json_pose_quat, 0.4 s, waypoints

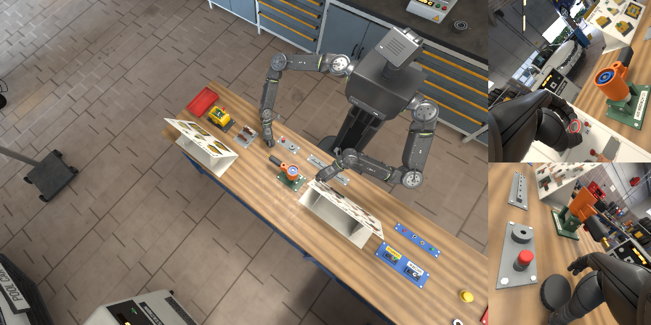R 426 -375 47, 0 1 -100, 70 71 0, 72, tips 13 -3 105, 20 82 105, 5 82 105, -8 34 56, -18 33 50. L 495 24 212, 17 0 -98, -88 44 -16, 19, tips 12 -21 105, 20 -53 106, 6 -52 105, -9 -36 47, -18 -35 42. Base. Camera 967 95 1548, -20 -31 -93, -65 75 -12
{"right": {"position": [0.426, -0.375, 0.047], "rotation": [0.002, -0.381, -0.924, -0.002], "gripper": 0.072, "thumb": [0.013, -0.003, 0.105], "index": [0.020, 0.082, 0.105], "middle": [0.005, 0.082, 0.105], "ring": [-0.008, 0.034, 0.056], "little": [-0.018, 0.033, 0.050]}, "left": {"position": [0.495, 0.024, 0.212], "rotation": [0.073, -0.528, 0.845, -0.048], "gripper": 0.019, "thumb": [0.012, -0.021, 0.105], "index": [0.020, -0.053, 0.106], "middle": [0.006, -0.052, 0.105], "ring": [-0.009, -0.036, 0.047], "little": [-0.018, -0.035, 0.042]}, "base": [0.000, 0.000, 0.000]}

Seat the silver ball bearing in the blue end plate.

{"right": {"position": [0.426, -0.375, 0.048], "thumb": [0.012, -0.003, 0.105], "index": [0.020, 0.082, 0.106]}, "left": {"position": [0.524, -0.089, 0.204], "rotation": [0.021, -0.508, 0.861, -0.014], "gripper": 0.004, "thumb": [0.013, -0.034, 0.102], "index": [0.019, -0.046, 0.104], "middle": [0.005, -0.047, 0.103], "little": [-0.018, -0.034, 0.043]}, "base": [0.000, 0.000, 0.001]}
